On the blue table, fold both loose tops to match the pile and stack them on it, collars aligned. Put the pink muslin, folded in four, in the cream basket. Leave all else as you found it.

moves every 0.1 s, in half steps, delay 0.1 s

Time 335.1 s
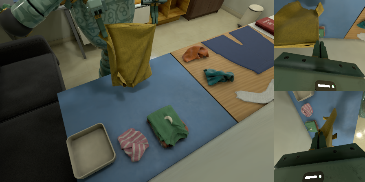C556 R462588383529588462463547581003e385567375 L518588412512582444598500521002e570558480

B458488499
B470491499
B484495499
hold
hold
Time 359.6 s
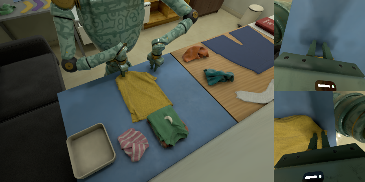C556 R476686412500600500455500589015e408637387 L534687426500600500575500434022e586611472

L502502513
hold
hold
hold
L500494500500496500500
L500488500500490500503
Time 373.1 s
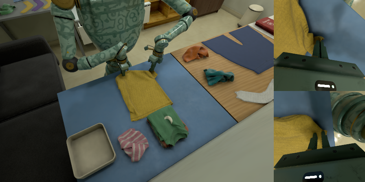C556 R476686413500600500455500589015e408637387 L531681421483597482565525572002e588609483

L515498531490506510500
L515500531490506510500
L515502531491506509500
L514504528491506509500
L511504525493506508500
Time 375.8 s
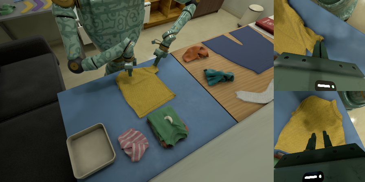C556 R493671399507600499508501600024e423631380 L537682432469591472567541562002e591599499

R549494452499534493500
R548496451498534492500
R546496450497534494503e528498507
R544498449497534494500
R544500449495534493500
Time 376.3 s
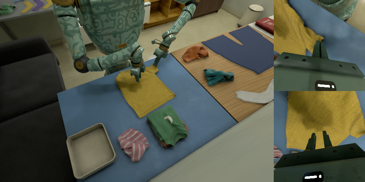C556 R506670386510599495539500592027e431630381 L537682432469591472567541562002e591599499

R545500447494534494500
R546498446494534494500
R547498444495534493500
R548498442495534493503
R546498441494534494500
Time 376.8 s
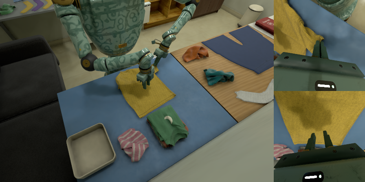C556 R519670371512598488566501575027e442625381 L537682432469591472567541562002e591599499

R547498439494532494500
R544498445494530494500
R539498451494526494500
R526500466496518495500
R514500478497512496500
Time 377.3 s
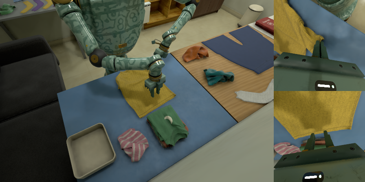C556 R530670357512597481584501554030e453618381 L537682432469591472567541562002e591599499

R506498490
R502498497
hold
hold
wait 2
L495500497 B500501502
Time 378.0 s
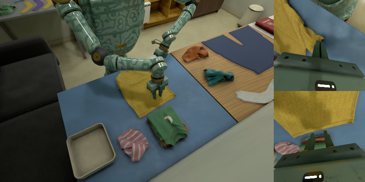C556 R532670355512597480586500551030e454617381 L537682432469591472567541562002e591599499

L490500492498502499500 B500503506
L485498485498504499500 B501504510
L481498480500506500500 B501506514
L476500477500508500500 B501507517
L472500476500508500500 B501509520
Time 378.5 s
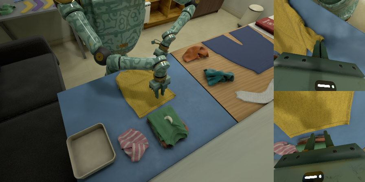C556 R537670358513597480584500554030e460617382 L536682432470591472567541562002e592603500

L472498476500508500500 B501509521
L473498474500508500500 B501509521
L473500474500508500500 B501509521
L472498476500508500500 B501509520
L478498478500508500500 B501507517
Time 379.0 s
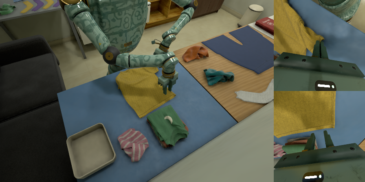C556 R550670366514597481580500561030e471617384 L537682432470591472567541562002e592609503

L481498480498506499500 B501506514
L484500487500504500500 B500504510
L490500492 B500503506
L495498497500502500500
L498498499
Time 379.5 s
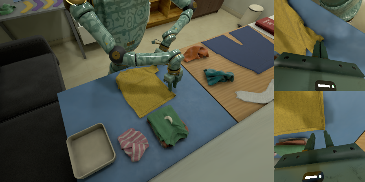C556 R556670371515597481577500564030e476617385 L537682432470591472567541562002e592612504

hold
hold
hold
R502504501
R506508501499502502500
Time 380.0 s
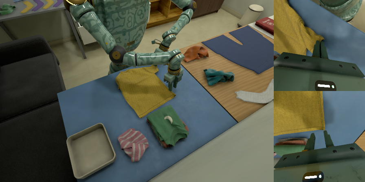C556 R556670370515597482577500564030e476617385 L537682432470591472567541562002e592612504

R510518503501504503500
R513526505501506503497
R513536505502508505500
R511540501500510504500
R506538501
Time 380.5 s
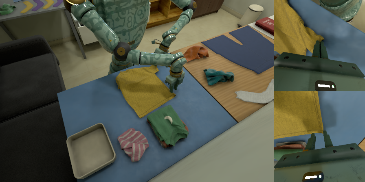C556 R559678371510598481581503559027e483613391 L537682432470591472567541562002e592612504

R501534498499502502500
R500524500
R500514500
hold
R498502499
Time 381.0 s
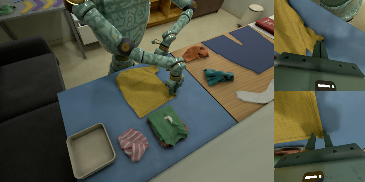C556 R560684371509598481581504558027e486612394 L537682432470591472567541562002e592612504

hold
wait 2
R500500500
R500504500
R500504500
R500504500
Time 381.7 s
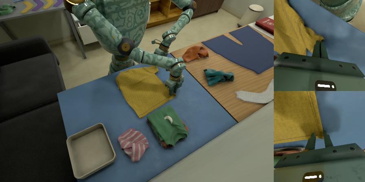C556 R560685371509598481581504558027e486612394 L537682432470591472567541562002e592612504

R500504500
R500504500500500500495
R500504500
R501504498
R501504498
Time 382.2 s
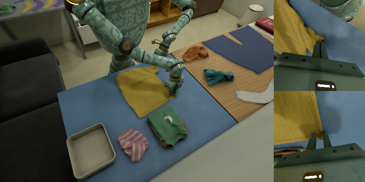C556 R560686371509598481581504558022e488611396 L537682432470591472567541562002e592612504

R498506499500500500495
R498504499
R498504499500500500495
hold
R498504499500500500496
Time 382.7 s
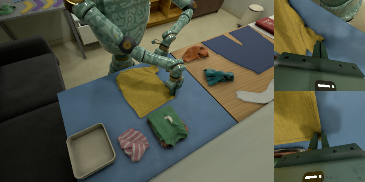C556 R560686370509598481581504558013e488610396 L537682432470591472567541562002e592612504

hold
R498506499500500500495
hold
R497504501
hold
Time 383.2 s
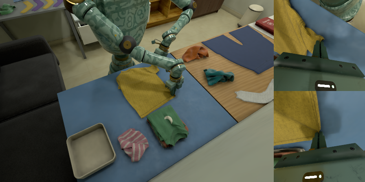C556 R560686370509598481581504558003e488610396 L537682432470591472567541562002e592612504

hold
hold
L498494499
R497500501501500498500 L497488498
R496494500 L494478494501500498500
R497490498502500497500 L490468492502502497500
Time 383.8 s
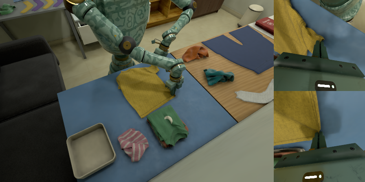C556 R560686370510598481581503558002e486612394 L536681432470591472567541562002e592611503

R497484498 L485462490502502497500
R495482497504500497500 L482462488504502497500
R493480496504500497500 L478462486505502496500
R491482495502500497500 L476466485504502493500
R490482494502498497500 L473466483503502490500
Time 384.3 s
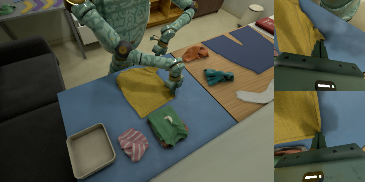C556 R559682370512598483581500558002e481615390 L532671428473593475569537562002e593611495

R488482493502498497500 L472468480504502489500
R487484490502500497500 L470472476504504489500
R487484490502500497500 L467476477504504489500
R484488491504500497500 L467482477504502489500
R483490490505498496500 L465488476502502488500
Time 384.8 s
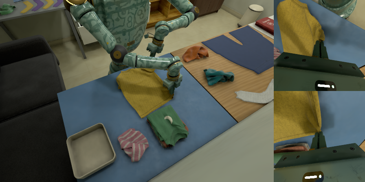C556 R556677367516598485581496559002e475618386 L524664422482596479574528561002e589612477

R485494490503498495500 L463496475502504488500
R483496489503498495500 L463500475504502489500
R483498489505500496500 L462502474504502489500
R483498489506500494500 L462500474501502489500
R483496489504498493500 L462500474501502489500
